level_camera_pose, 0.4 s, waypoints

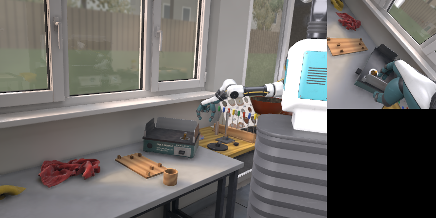R 251 397 1566, -8 100 1, -94 -8 33, 40, tips 15 19 124, 24 74 126, 6 74 125, -9 40 66, -21 39 59. Base. Camera 1394, 1 22 98, 100 -4 0
R563599641492600501406492533040t500500500i500500500m500500500r500500500l500500500 B500500500

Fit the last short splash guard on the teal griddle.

done
